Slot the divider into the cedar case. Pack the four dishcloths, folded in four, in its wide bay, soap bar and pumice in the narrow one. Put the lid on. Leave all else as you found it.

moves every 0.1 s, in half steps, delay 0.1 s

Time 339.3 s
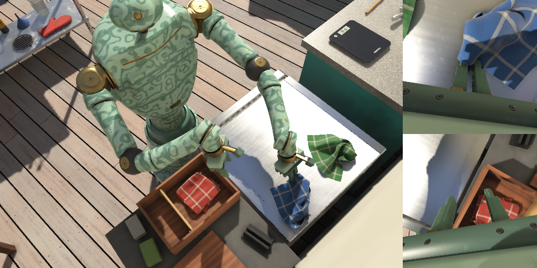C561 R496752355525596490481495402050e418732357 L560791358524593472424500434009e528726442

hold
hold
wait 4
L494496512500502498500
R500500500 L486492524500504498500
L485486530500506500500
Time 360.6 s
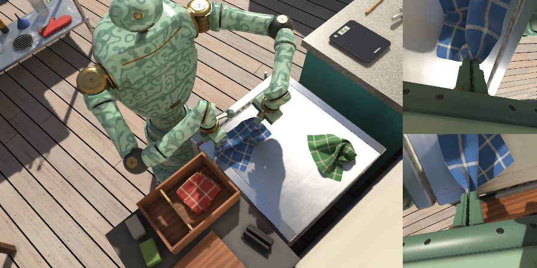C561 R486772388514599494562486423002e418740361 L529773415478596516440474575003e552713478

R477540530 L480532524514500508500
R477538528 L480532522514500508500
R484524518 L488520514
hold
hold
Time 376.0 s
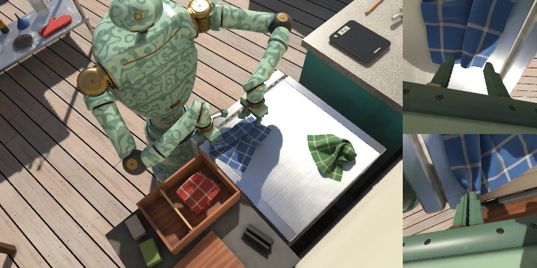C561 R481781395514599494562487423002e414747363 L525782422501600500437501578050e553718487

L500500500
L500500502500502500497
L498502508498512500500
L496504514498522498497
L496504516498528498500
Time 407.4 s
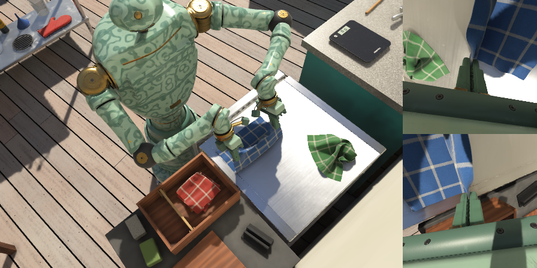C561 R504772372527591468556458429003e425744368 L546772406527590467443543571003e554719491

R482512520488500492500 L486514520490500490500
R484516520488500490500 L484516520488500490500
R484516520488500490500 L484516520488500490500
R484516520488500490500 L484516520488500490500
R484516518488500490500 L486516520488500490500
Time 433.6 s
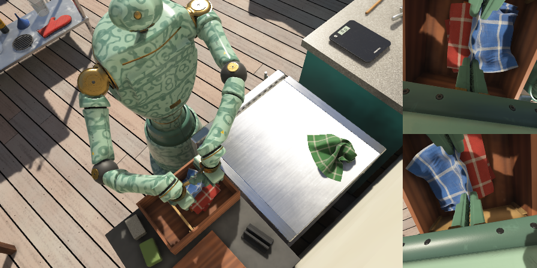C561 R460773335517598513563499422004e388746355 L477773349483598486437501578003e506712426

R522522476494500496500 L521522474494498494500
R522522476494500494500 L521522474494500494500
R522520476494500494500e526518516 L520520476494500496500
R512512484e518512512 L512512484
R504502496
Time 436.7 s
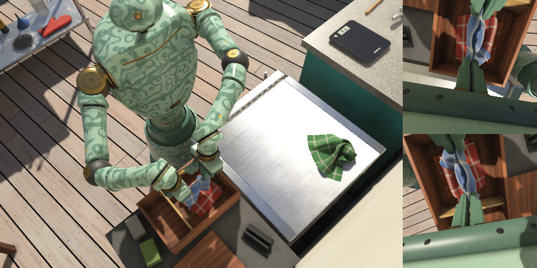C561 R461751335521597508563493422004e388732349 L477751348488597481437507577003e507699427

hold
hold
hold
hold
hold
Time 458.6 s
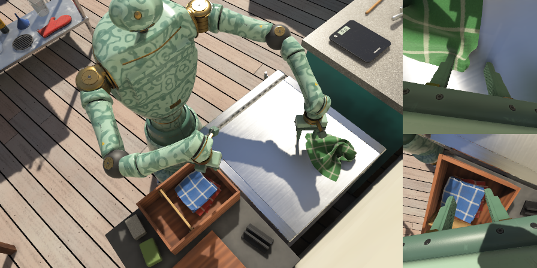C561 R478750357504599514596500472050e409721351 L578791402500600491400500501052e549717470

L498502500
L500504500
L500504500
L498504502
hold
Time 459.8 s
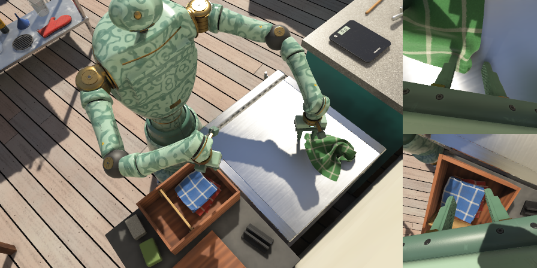C561 R478750357504599514596500472050e409721351 L578792402501600491400501502043e549717470

hold
L498504502500500502492
hold
hold
hold
L498504502500500502491
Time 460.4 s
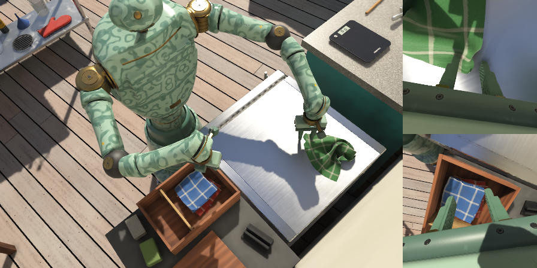C561 R478750357504599514596500472050e409721351 L578792402500600491400501502035e549717470

hold
hold
hold
L498504500502498500491
hold
L498504502
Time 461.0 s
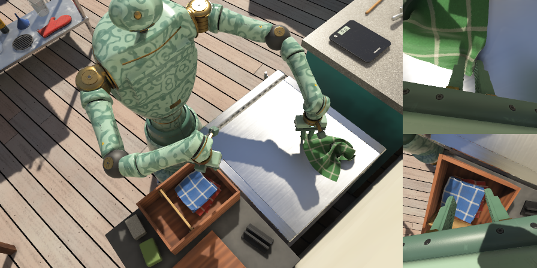C561 R478750357504599513596500472050e409721351 L578792402500600491400500502018e549717470

hold
L498504502500500502491
hold
hold
hold
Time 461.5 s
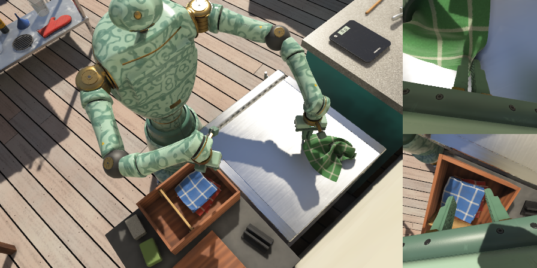C561 R478750357504599514596500472050e409721351 L578792402500600492400500501007e549717470

L498504500500500500495
hold
L498504502
hold
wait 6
R490498496500498500500 L480498500498498502500
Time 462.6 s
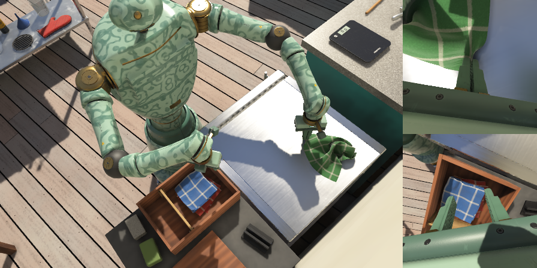C561 R478750357504599514596500472050e409721351 L577792402500600491400500501003e549717470

R480496492500496500500 L462492499498494502500
R476494492500496500500e476486490 L456488497498492500500
R476494492500496500500e478484490 L454486495498492500500
R476496492500494500500e478488490 L456486497500494502500
R476496492500494500500e478494492 L456488497500492502500
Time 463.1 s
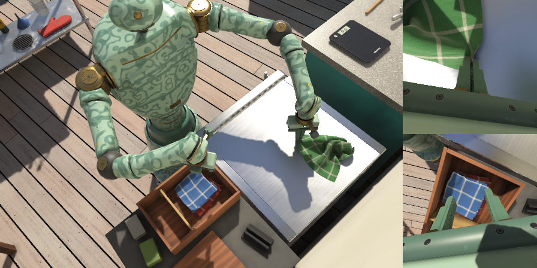C561 R474749355504599513597500475050e404719349 L569790401501599490400500496003e550714473

R478496490500496500500e480496494 L454490491498488500500
R478496490500496500500e482498496 L450494485498484500500
R478498490500496502500e480494494 L448496481498482500500
R478496488 L448496481498482500500
R478496488500496500500 L450496483498482500500
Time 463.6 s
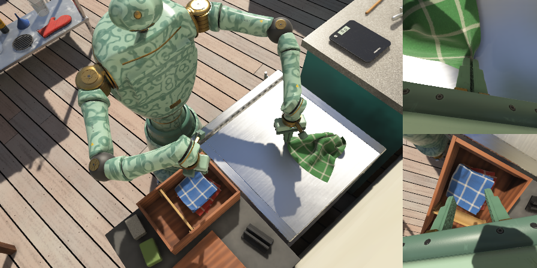C561 R468748352503599514598500479050e398718347 L556788398502599489401500484003e550711473

R478496490e478494496 L450494481498482500500
R478498490500496500500e478492496 L450496481498482500500
R478498490500496500500 L450496483498480500500
R480498490500496500500 L450496483498480500500
R480496490500496500500 L450496481498482500500
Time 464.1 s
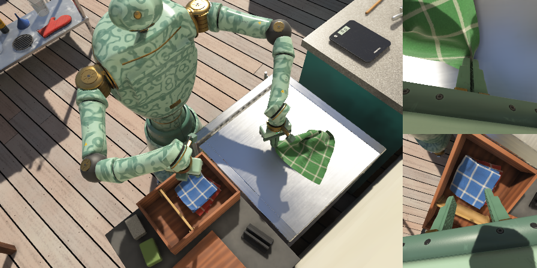C561 R462748349503599514599500483050e393717346 L543787393504599487405500467003e548709467

R484496492500496500500 L452498483500484500500
R488498494500496500500 L454498487500484500500
R492500494 L456498487498484500500
R494500496500496500500 L456498487498484500500
R494498496500496500500 L454498487498484498500
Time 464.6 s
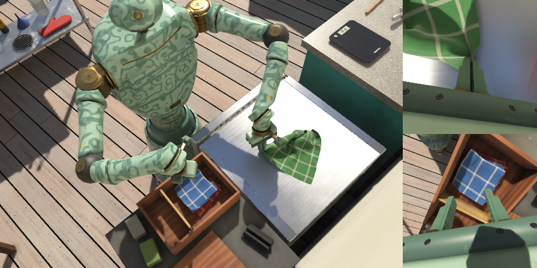C561 R459747347502599514599500486050e389716346 L531787389506599487411500454003e545707460

R492498494500496500500 L456498485498484498500
R492500494 L456498485498484500500
R492500494500496500500 L454500487498484500500e477486468
R492500494e492490498 L454500487498484498500
R492498496500496500500e492486498 L456498489498486498500
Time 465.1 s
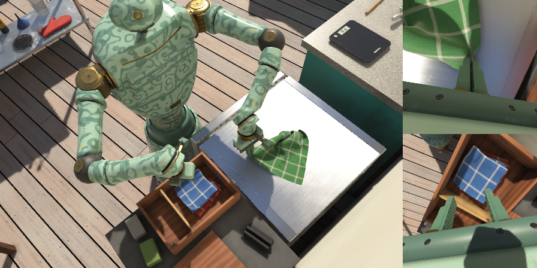C561 R457747346502599514599500490050e388717345 L518787384509599486420499440003e539704452

R496498496498494500500 L456498497500492500500
L462498505
R502500500500498500500 L476498504
hold
hold
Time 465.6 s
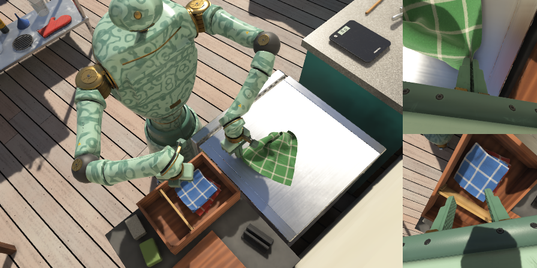C561 R456747344501599514600500493050e387715345 L508786383511599487424500435003e535702447

hold
hold
L500500500500498500500
R498498502
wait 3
R500498500500496500500 L484498504
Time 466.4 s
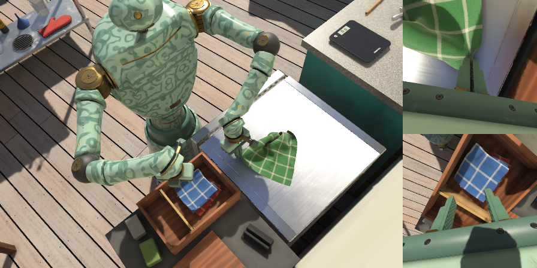C561 R456747345501599514600500493050e387715345 L508786383511599487424500434003e535702447

R502500498500494500500 L466498507500500498500
R502500498500494500500 L458498507
R502500498500494500500 L460498509500502500500
R512498502498492500500 L472498519500510500500
R522498506496492500500 L483498530502520502500
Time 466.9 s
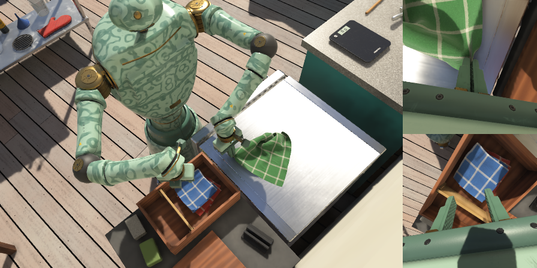C561 R456747344500599514600500498050e388715345 L500786384511598487424500435003e532701444

R524498508496492500500 L487500536504526502500
R524498508498492500500 L487500536504526502500
R524500508498492500500 L487500536502526502500
R526500508496492500500 L489498536502526502500
R530502513496492500500 L501500536504528502500
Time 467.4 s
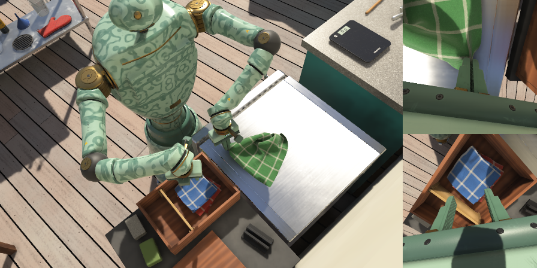C561 R463747345499599512600500505050e395715346 L496786393507599487412500453003e536701448

R532504517496494500500 L513500536504530502500
R536504519498492498500 L517500538502532500500
R536504519498492498500 L519498538502532500500
R536504519498492500500 L519498538504532500500
R536506521498492500500 L519500538504532500500
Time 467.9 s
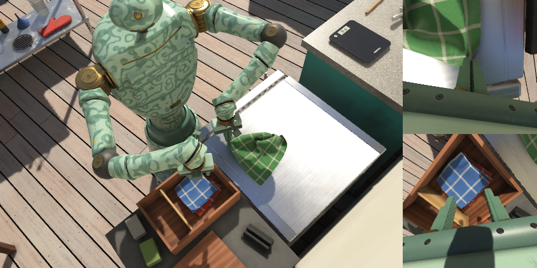C561 R472748349499600509599500513050e404715348 L499786403503599487402500480003e542702457

R536504519496492498500 L519500538502530500500
R536504521496492498500 L519500538502530500500
R536508523498492498500 L525498536502528500500
R536512525498492498500e538518519 L533498533502526500500
R538512525496492498500 L535500531502524500500
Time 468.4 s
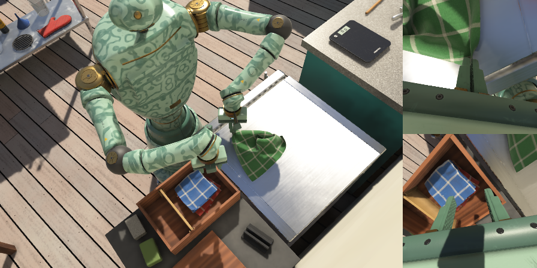C561 R482750355499600507598500520050e414716352 L504786413499599489400500508003e548703468

R539512527496492498500 L535500531502524500500
R537514527496494498500 L535500531500524500500
R537514527496494498500 L535500531500524500500
R539512527496492500500 L535500531502524498500
R539512527496492498500 L535498531502524498500
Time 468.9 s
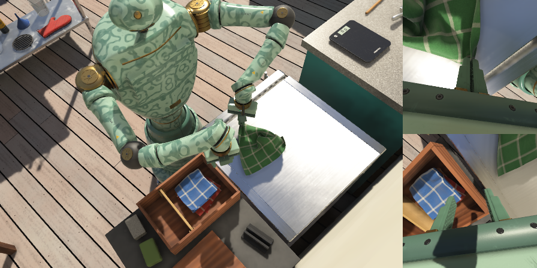C561 R492754362499600503596500527050e424720358 L514786421497599490405500530003e553704482

R538512525496494498500 L535498531502524500500
R534512523496494498500 L531498529502522500500
R520506516 L518500520500514500500
R506502506
hold
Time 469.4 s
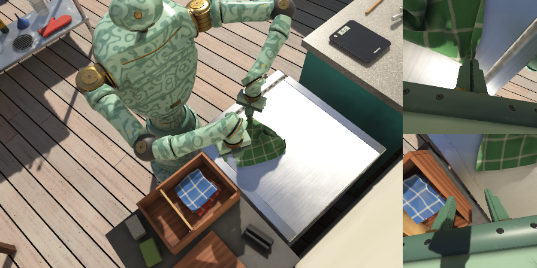C561 R501757368499600500595500532050e432722364 L522786428495600492412500548003e554705492

hold
hold
hold
L500498500
hold
R502512506500504500500
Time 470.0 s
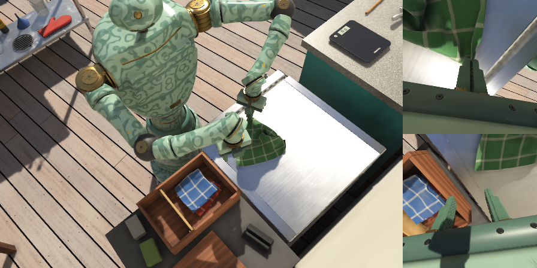C561 R501757368500600500595500532050e432722364 L522786428495600492413500548003e554705493

R508536516504514500500
R512556522506520502500e508540518
R512560524506522502500e508544522
R512560524506524500503
R512558524506524500500
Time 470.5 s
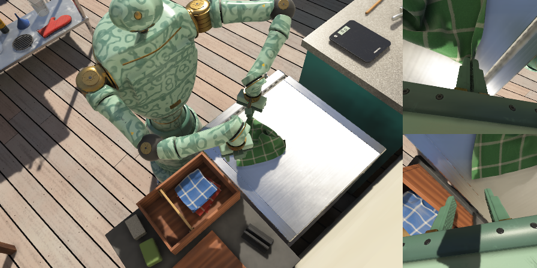C561 R504768372499600504598500520050e434729368 L522786428495600492412500548003e554705493

R510558522504518500500
R508558514502512500500
R504556510502508500500
R502554508502508500500
R502542506502506498500
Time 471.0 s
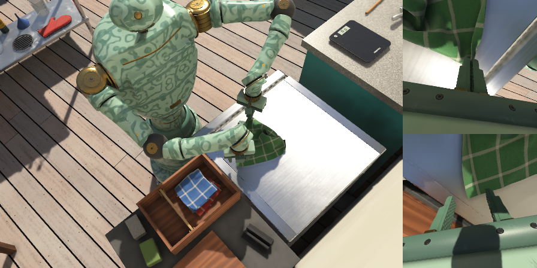C561 R506784376499600508600500505053e435737373 L522786428495600492412500548003e554705493

hold
R500504500
hold
hold
hold
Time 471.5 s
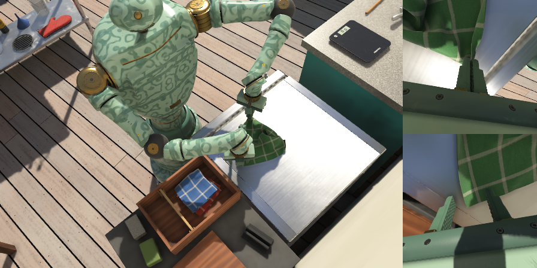C561 R507789377500600509600500502053e435740375 L522786428495600492413500548003e554705493

R498502502
hold
R498504500
R500504500
R500504502
R500502502
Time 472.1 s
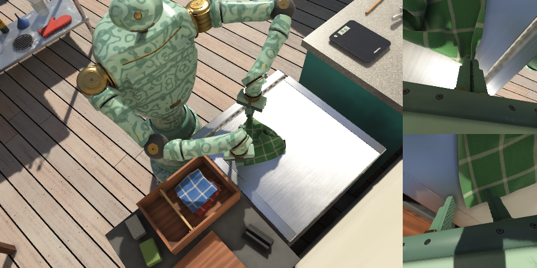C561 R507791377500600509600500502053e434741375 L522786428495600492412500548003e554705493

R500502500
R500504500
R498504502
R498504502
R500504500
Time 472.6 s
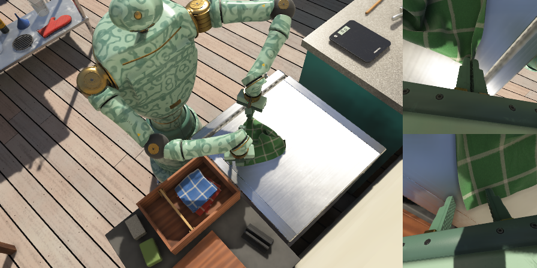C561 R507792377500600509600500502053e434741375 L522786428495600492413500548003e554705493

R500504500
R498504502
hold
hold
hold
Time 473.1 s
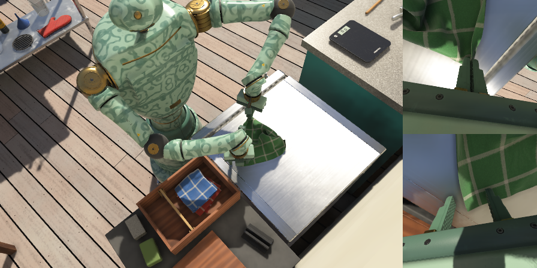C561 R507792377501600508600499502053e434742375 L522786428495600492413500548003e554705493

hold
R498504500500500502490
hold
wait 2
R498504502500500502491
hold
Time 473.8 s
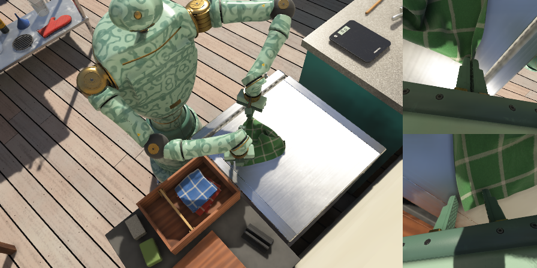C561 R507792377501600508600499502034e434742375 L522786428495600492412500548003e554705493

R498504500
hold
R498504500502500500490
R498504502502500500490
R496504502500500502500
hold
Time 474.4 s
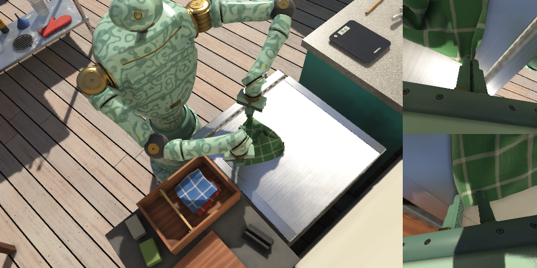C561 R507792377501600509600499502024e434742375 L522786428495600492413500548003e554705493

R498504500500500502490
R498504500500500502490
R498504500500500500503
hold
R498504500502500502492
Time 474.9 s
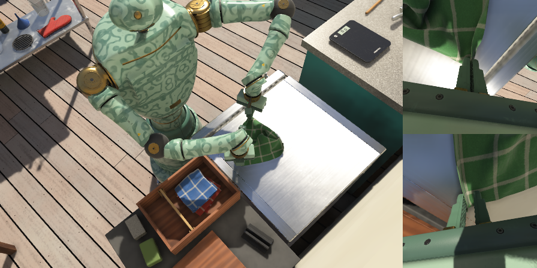C561 R507792377500600508600499502016e435742375 L522786428495600492412500548003e554705493

hold
hold
R498504500500500500500
hold
hold
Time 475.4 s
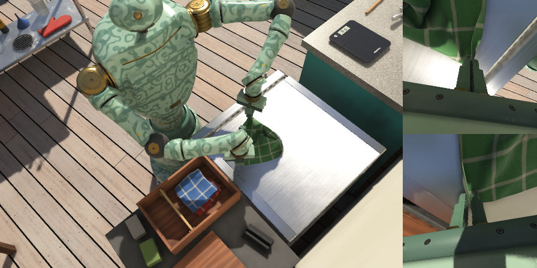C561 R507792377500600509600500502008e435741375 L522786428495600492413500548003e554705493

hold
hold
R498502500
hold
R498504500
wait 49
R500500500
hold
hold
hold
R500500500
hold
hold
